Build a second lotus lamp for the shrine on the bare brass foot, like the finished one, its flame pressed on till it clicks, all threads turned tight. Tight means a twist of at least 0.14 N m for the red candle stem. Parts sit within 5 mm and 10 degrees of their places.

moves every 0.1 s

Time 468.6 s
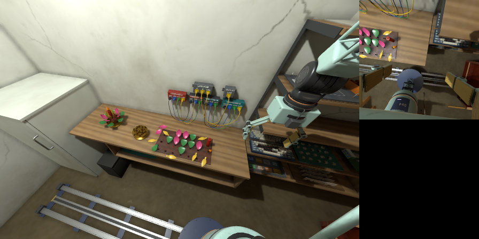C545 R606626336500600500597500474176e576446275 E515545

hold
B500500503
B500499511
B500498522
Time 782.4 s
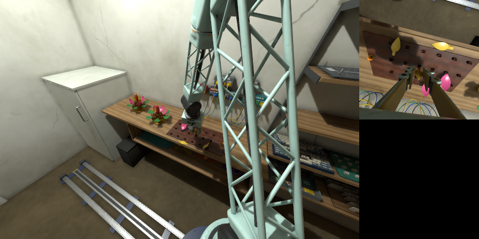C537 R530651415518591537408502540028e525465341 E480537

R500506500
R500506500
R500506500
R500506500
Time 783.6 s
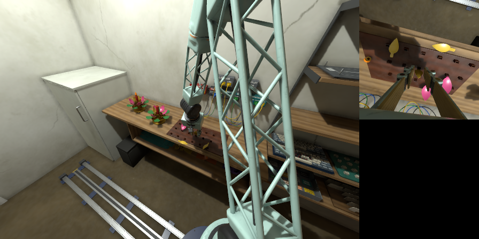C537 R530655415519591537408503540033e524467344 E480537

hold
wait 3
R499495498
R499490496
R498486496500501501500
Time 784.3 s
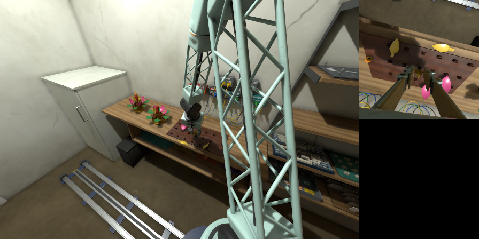C537 R529654415518591537408502540033e524466342 E480537

R499487497500503502500
R499486498500509504500
R499484499501516507500
R499484499501522510500
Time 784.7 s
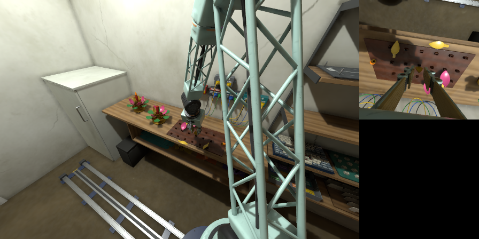C537 R529647414518592536412498548033e525462336 E480537

R500486499501525511480
R500486499501527511500
R500486499500528511500
R500485499500530512500
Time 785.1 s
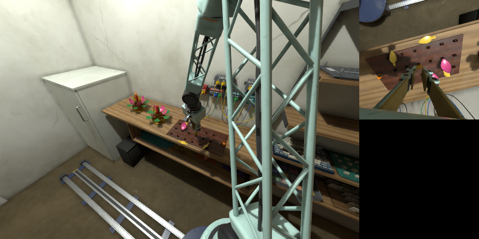C537 R529641413516594531440484579013e528459330 E480537

R500484499501532512500
R499484499500533512500
R499484499500534511500
R499486500500532510500
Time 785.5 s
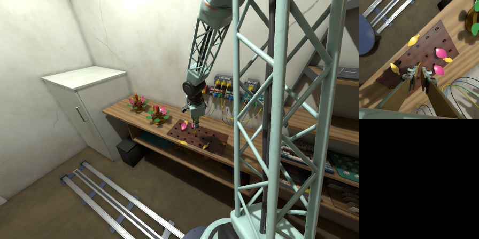C537 R528634413513596525486477596013e531456325 E480537

R499491499500528509500
R500501501499527508500
R501510501499528508500
R501517503499525507500
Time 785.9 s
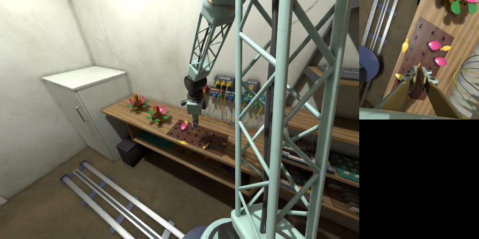C537 R528633413510597520528478593013e532456326 E480537

R501519502500520505500
R501517502500512503500
R501514502500506501500
R501508501
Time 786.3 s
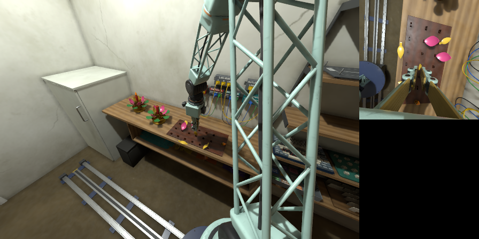C537 R529640414509598517548481586013e532460333 E480537

R500505501
hold
hold
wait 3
R500503501500499499500
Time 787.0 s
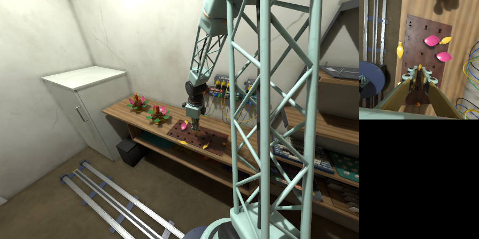C537 R529641414509598517548480586013e532461335 E480537

R501506502500498499500
R501511503500498499500
R502515503
R502516503
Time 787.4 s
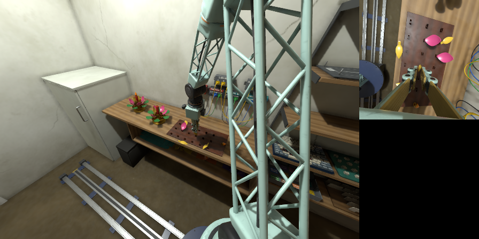C537 R529645415510598517546480587013e531463338 E480537

R502514502
R501510501500500500500
R501507501
R501504501
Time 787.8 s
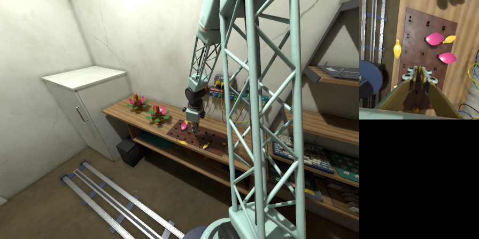C537 R530650416510598517546480587013e531465343 E480537

R500502501
hold
hold
hold
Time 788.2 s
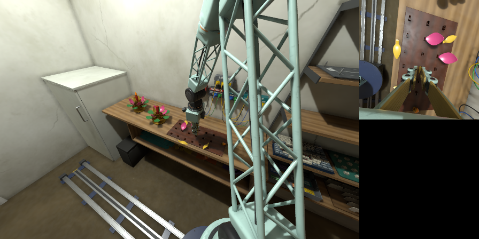C537 R530651416510598517546480587013e531466343 E480537

R500500500500500500487
hold
hold
hold
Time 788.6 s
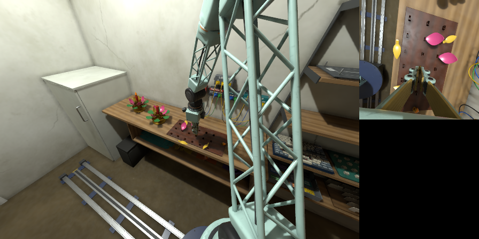C537 R530651416510598517546480587003e531466343 E480537

hold
hold
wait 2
R500494500
R500488500
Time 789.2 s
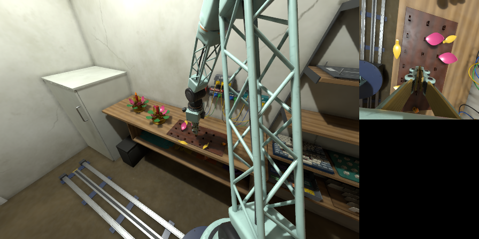C537 R530650416510598517546480587002e531465343 E480537

R500481500
R499479501
R494475505500502501500
R488474511500505501500
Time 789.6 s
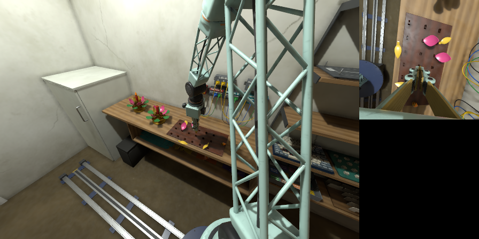C537 R529641417510598518547480586002e532461336 E480537

R479476520499512502500
R472479527499519503500
R468485531499526505500
R468488532500532506500
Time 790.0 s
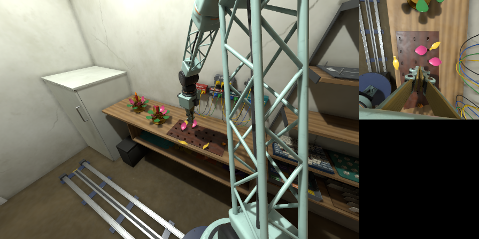C537 R519632427510599513567483572002e527462337 E480537

R469491531500535506500
R471493529500535506500
R471493529500535506500
R471493529500536505500
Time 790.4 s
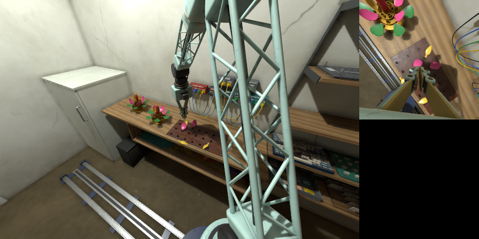C537 R509629438509599508593489536002e522468345 E480537

R470493528499536504500
R471494529499536504500
R470493529499536503500
R470493530499536503500
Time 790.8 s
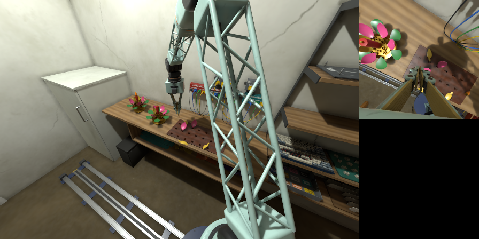C537 R495625451507600501598494479002e516476355 E480537

R469493530498536502500
R470494531498536501500
R469493531498536501500
R468493532498536500500
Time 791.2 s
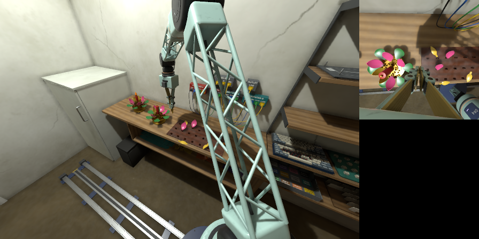C537 R482622463505600494574493433002e510487366 E480537

R467493532497536500500
R466494533497536499500
R465495533497534498500
R464497533497531498500
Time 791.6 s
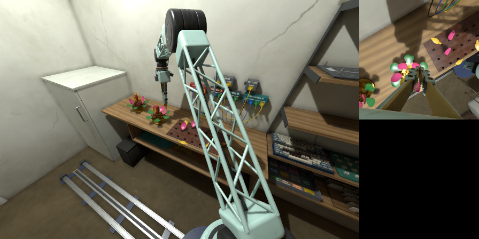C537 R469618476503599487532487406002e503503379 E480537

R465501531498525498500
R468505526498518499500
R473512518499512500500
R480518511500507500500
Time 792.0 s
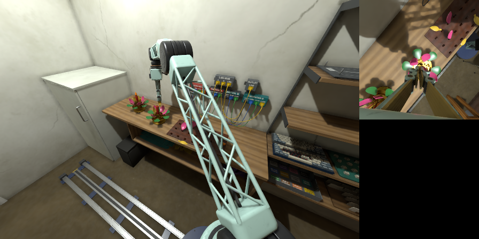C537 R456619487501598483504483402002e495524391 E480537

R488523501
R494524495501501501500
R498520492501501501500
R500512495
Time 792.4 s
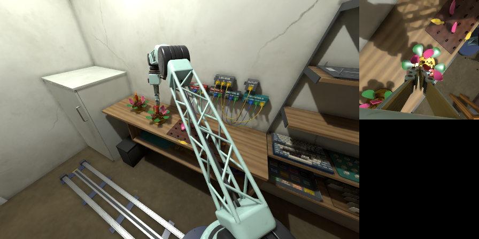C537 R452629486501599483501483401002e493526391 E480537

R500505497
R500503499
hold
R500501499
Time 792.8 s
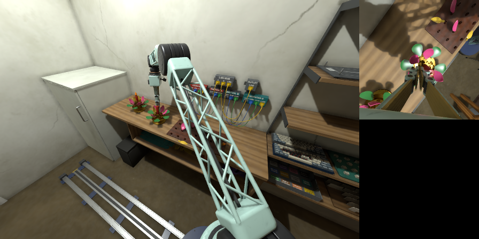C537 R452630485500599483501483401002e493525391 E480537

hold
hold
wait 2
R500501500
hold
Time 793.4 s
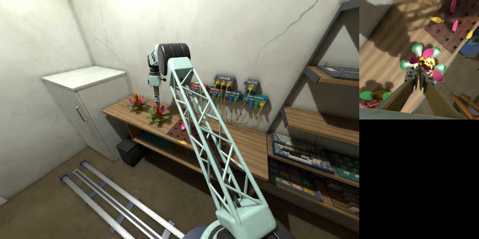C537 R452630485500599483501483401002e493525391 E480537

R500502500
R500503500
R500505500
R500506500
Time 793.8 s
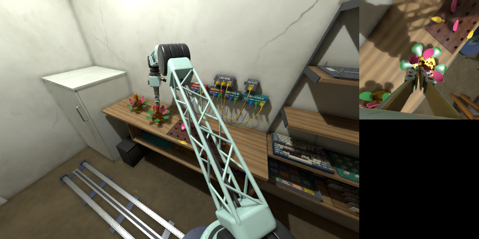C537 R452632485500599483501483401002e493525391 E480537

R500506500
R500505500
R500505500
R500505500
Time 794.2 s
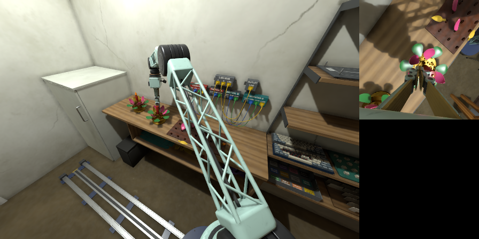C537 R452634485500599483501483401002e493526391 E480537

R500504500
hold
hold
R500500500500500500510
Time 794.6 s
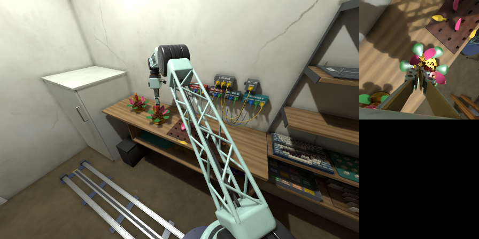C537 R452635485500599483501483401002e493526391 E480537

R500500500499500500506
hold
hold
hold
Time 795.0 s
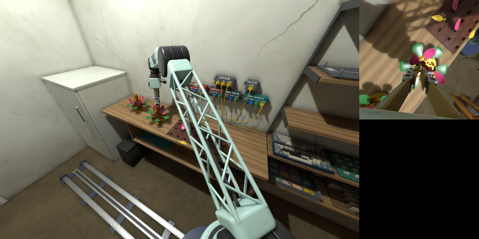C537 R452635485500598482501482402012e493527392 E480537

hold
R500492501
R500485503
R501478504
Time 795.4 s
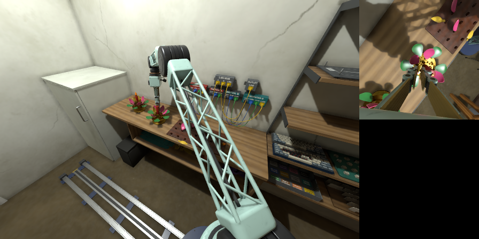C537 R452631486500598483501483402012e493526392 E480537

R503478503501499500500
R512480500501496501500
R522486495502493501500
R534498492503485502500
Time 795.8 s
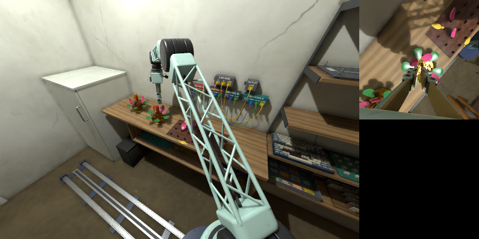C537 R458624485500599485509485402012e496520389 E480537

R541504487506476504524
R546510485508469504500
R545511483509466503500
R544514484509464501500
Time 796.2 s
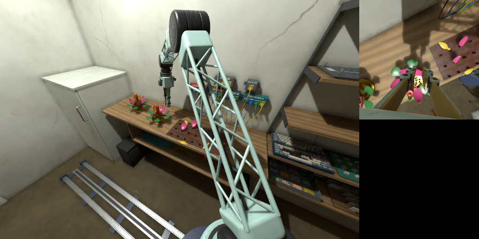C537 R476629479499600496551497414029e507501379 E480537

R544514484509463500500
R544514484509462498500
R543514485509463497500
R542515485509463496500
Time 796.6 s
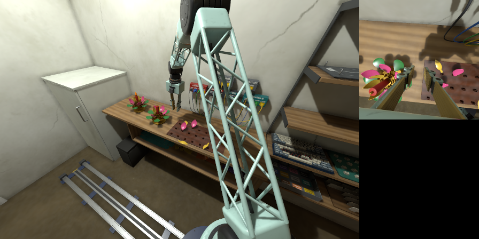C537 R494635472499600509588505452036e517488369 E480537

R542516485508464495500
R540519485507467494500
R537522486506470494500
R530526489505479495500
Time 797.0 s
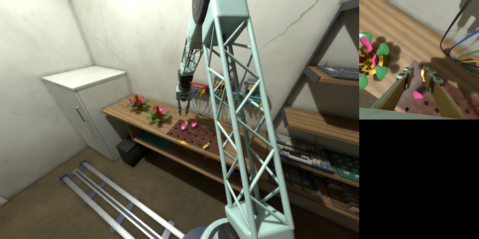C537 R510644466499598519600502497036e525482364 E480537

R523527492503487497500
R512523496
R505516499
R500508500500500499500
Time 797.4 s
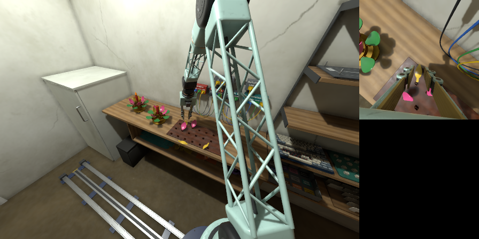C537 R515652465499598521600500505036e528483366 E480537

R499505500
R500502500
hold
hold
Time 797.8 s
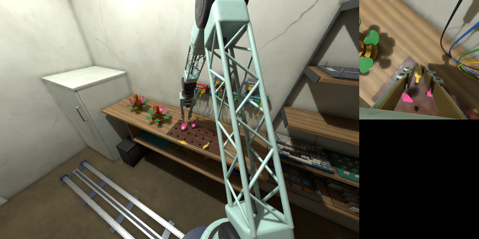C537 R515653465499598521600500505036e528484367 E480537

hold
hold
R500501498497500499500
R500501495493500499500
R500502492489500498500
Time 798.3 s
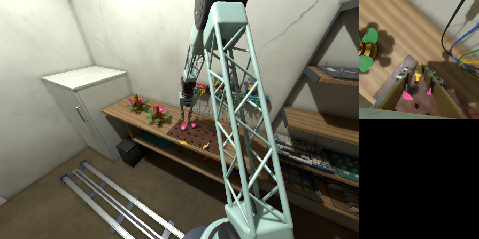C537 R515653463500599515600499505036e527485368 E480537

R501501490487500498500
R500501491489500499500
R501501493492500499500
R501500496495500499500
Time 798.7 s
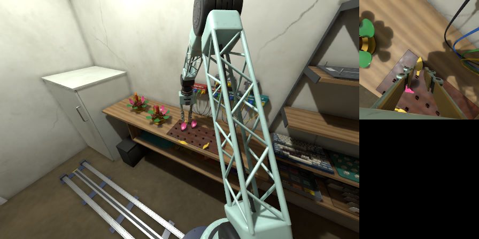C537 R515653460502600502600498505036e527489372 E480537

R500500498
R500500499499500500500
hold
hold
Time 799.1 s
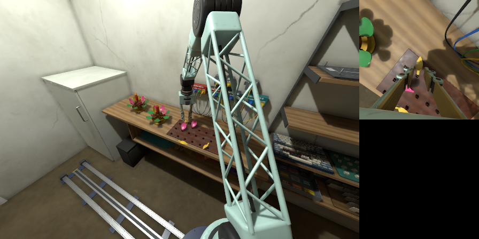C537 R515653460502600500600498505036e527490373 E480537

hold
hold
R500503500
R500506501499500501500
R500511501
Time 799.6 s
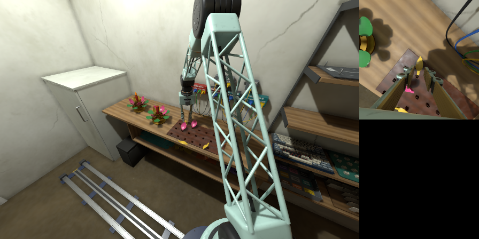C537 R515655460502600500600498505036e527490373 E480537

R500515500
R499516499
R500513500
R500509500
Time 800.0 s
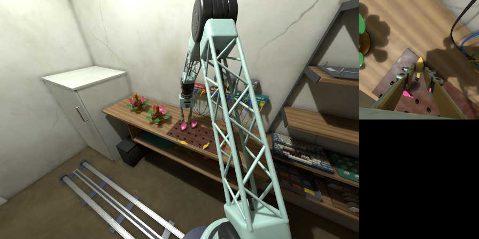C537 R515661460501600499600499505036e526494377 E480537

R500506500
R500504500
R500502500
R500502500500500500486
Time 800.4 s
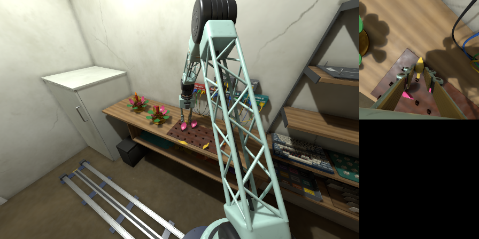C537 R515662460501600500600499505036e526494377 E480537

hold
R500501500500500500500
hold
hold
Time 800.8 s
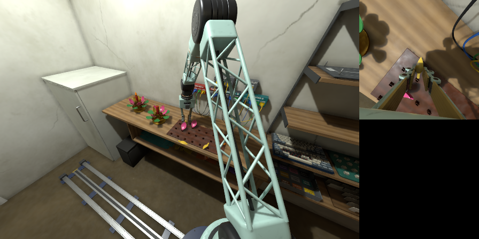C537 R515662460501600500600499505025e526494377 E480537

hold
hold
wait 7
R500495500
R500489500
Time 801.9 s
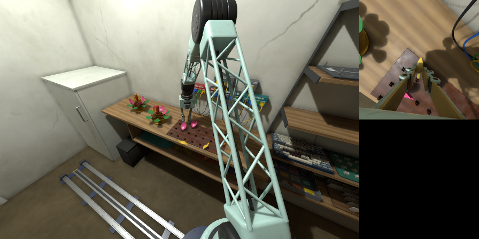C537 R515662460501600500600499505024e526494377 E480537

R498484501
R495484503500501500500
R485488509500503500500
R473493515501506500500
